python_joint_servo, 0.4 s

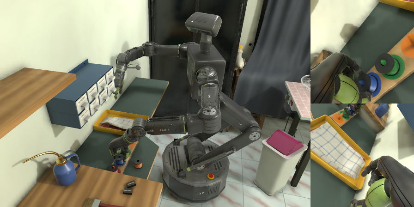R joints 88 20 -82 83 87 -58 -13, 540 42 851, 13 -4 -99, 29 96 0, 36, tips 15 12 124, 15 82 125, 6 44 74, -10 40 66, -21 39 60. L joints 71 82 -80 89 89 -43 -19, 497 491 763, 6 16 -99, -92 38 0, 21, tips 16 -21 125, 16 -71 125, 7 -45 62, -10 -43 56, -22 -42 51. Torso joints 267. Base. Camera 352 1298 1574, -3 -85 -53, -100 3 0
right.servo_j([1.531, 0.341, -1.439, 1.442, 1.515, -1.018, -0.222])
right.gripper.move(0.036)
right.move_thumb(0.015, 0.012, 0.124)
right.move_index(0.015, 0.082, 0.125)
right.move_middle(0.006, 0.044, 0.074)
right.move_ring(-0.010, 0.040, 0.066)
right.move_little(-0.021, 0.039, 0.060)
left.servo_j([1.236, 1.423, -1.394, 1.557, 1.551, -0.754, -0.330])
left.gripper.move(0.021)
left.move_thumb(0.016, -0.021, 0.125)
left.move_index(0.016, -0.071, 0.125)
left.move_middle(0.007, -0.045, 0.062)
left.move_ring(-0.010, -0.043, 0.056)
left.move_little(-0.022, -0.042, 0.051)
torso.move(0.267)
base.move(0.000, 0.000, 0.000)

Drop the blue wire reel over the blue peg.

right.move_ring(-0.010, 0.040, 0.065)
right.move_little(-0.021, 0.039, 0.059)
left.servo_j([1.249, 1.431, -1.381, 1.568, 1.551, -0.781, -0.326])
left.gripper.move(0.027)
left.move_thumb(0.016, -0.016, 0.125)
left.move_index(0.016, -0.075, 0.125)
left.move_ring(-0.010, -0.044, 0.055)
left.move_little(-0.021, -0.042, 0.051)
